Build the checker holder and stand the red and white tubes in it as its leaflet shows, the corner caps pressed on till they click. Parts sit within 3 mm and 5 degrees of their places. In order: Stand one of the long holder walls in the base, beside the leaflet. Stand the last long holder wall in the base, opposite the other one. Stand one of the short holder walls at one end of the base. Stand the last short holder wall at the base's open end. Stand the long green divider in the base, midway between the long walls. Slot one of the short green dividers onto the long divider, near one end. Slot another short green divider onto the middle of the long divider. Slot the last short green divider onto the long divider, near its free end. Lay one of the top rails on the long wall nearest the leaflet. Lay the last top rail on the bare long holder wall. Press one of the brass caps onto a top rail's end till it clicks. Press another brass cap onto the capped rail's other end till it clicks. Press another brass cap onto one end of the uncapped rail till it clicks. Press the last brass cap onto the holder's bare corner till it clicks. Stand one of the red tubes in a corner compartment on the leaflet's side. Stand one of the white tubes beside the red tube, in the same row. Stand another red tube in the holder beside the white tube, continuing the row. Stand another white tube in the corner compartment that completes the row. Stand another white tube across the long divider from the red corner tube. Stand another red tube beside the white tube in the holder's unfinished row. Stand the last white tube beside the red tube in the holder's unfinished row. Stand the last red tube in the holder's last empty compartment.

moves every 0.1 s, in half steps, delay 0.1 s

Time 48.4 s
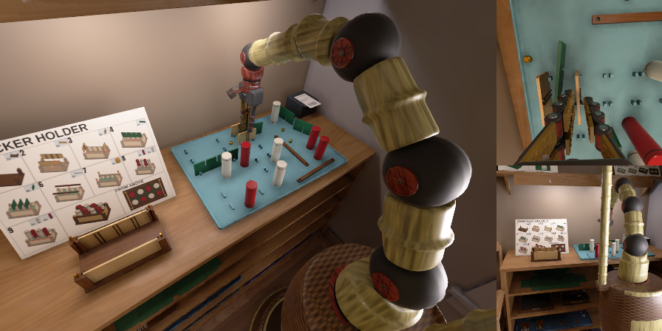C545 R510646443501600499554499416015e554535357

R501514498500500500485
hold
hold
R503496499
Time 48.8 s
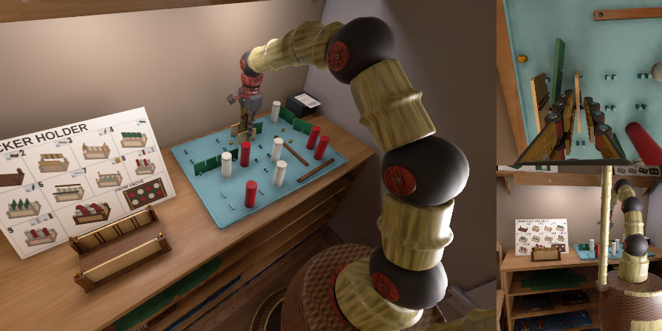C545 R510649443501600499554499416015e553536357

hold
hold
hold
hold
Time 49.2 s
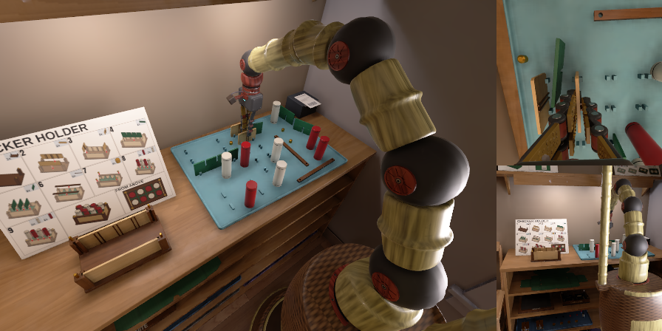C545 R510649443501600499554499416008e553536357

hold
hold
R503494499
R503480499
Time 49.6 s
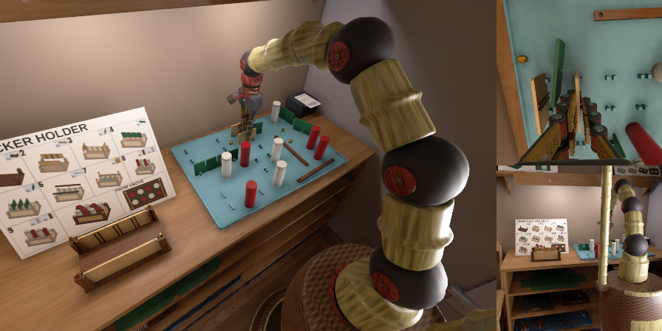C545 R510649443501600499554499416007e553536357

R499462497
R491452492502498501500
R477452484500492500500
R456452472500474500500
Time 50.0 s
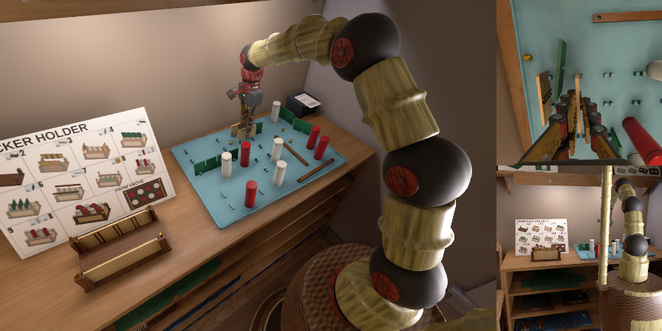C545 R508642442500600500555500417007e554533354

R441454462500456500500
R440458460500442500500
R450466463497434501500
R458474466497432501500
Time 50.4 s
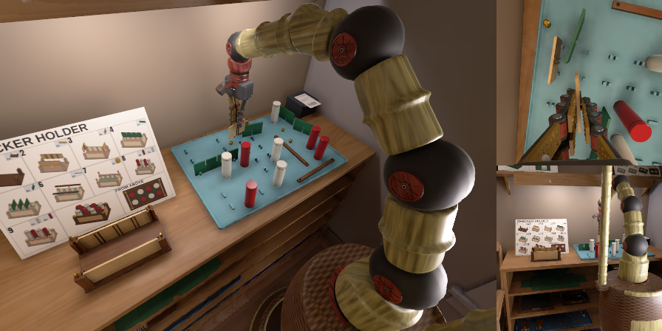C545 R496633434501600500581500442007e550530349

R462480466499432502500
R464482462500432500500
R465482458500432500500
R466486456500434500500
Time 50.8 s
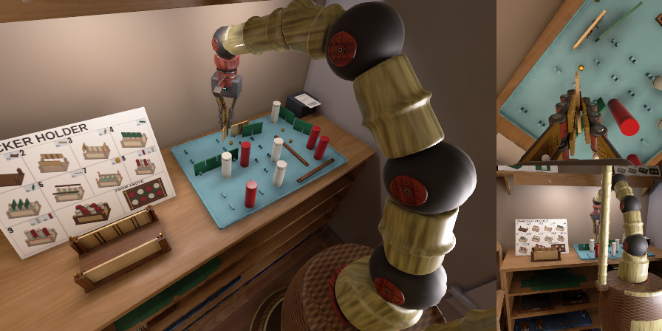C545 R487629426501600500600499490007e547528344

R467488454499434502500
R468490456499432502500
R469492454500432500500
R469492454500432500500
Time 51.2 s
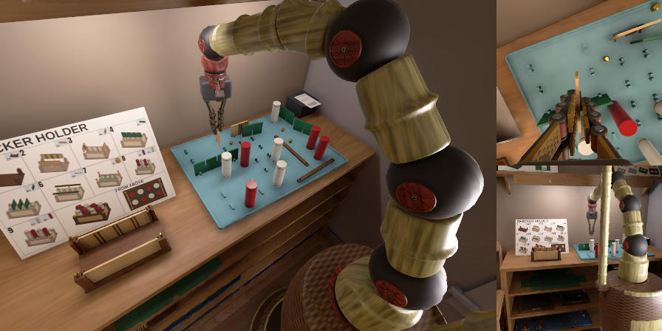C545 R479627417500600500591500540007e545526339

R470492452500432500500
R471494450498432499500
R473496451498432499500
R472496453499432502500
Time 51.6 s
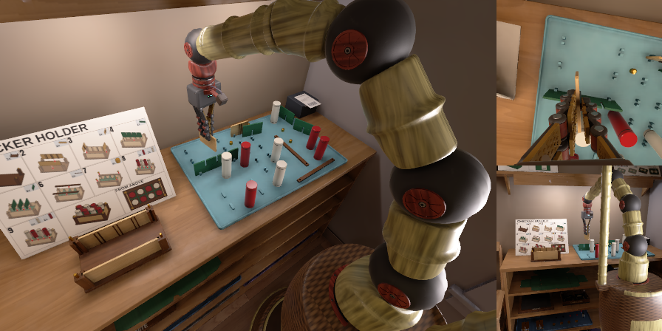C545 R472627406501600500559499581007e543525334

R473494451499434502500
R474494450500434500500
R474496450500432500500
R474498450500432500500
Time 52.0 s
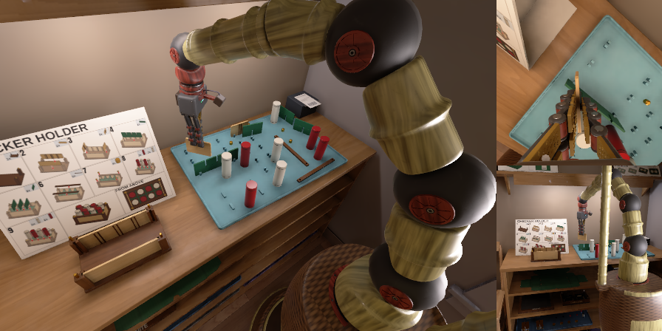C545 R466626395500600500512500599007e542523329

R475496448500432500500
R475496448500432500500
R477496449497432501500
R480498448497432501500
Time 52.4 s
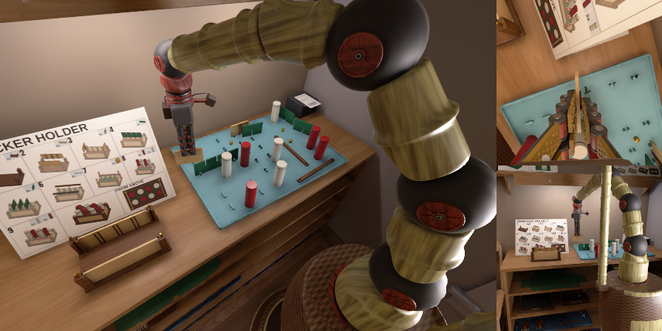C545 R460626384500600501461500592007e541522324

R480498448500432500500
R481496447500432500500
R481494447500434500500
R481496447499434502500
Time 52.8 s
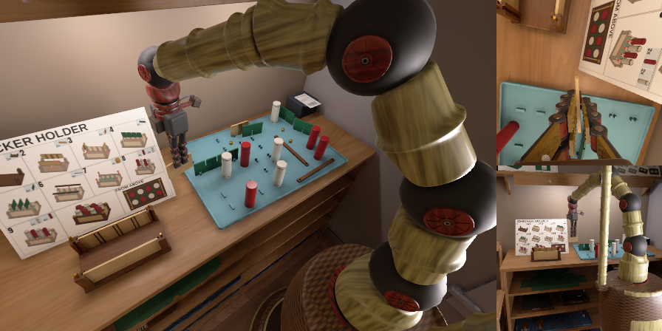C545 R455626373501600500420500560007e540521319

R483496446499432502500
R486496445500432500500
R487496443500432500500
R487496443500432500500
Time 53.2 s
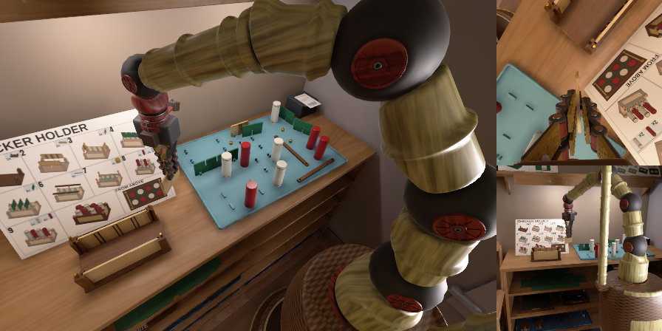C545 R451626361500600501401500513007e540520315

R488496442498432499500
R489498433498434499500
R488500423499438502500
R487504420499454502500
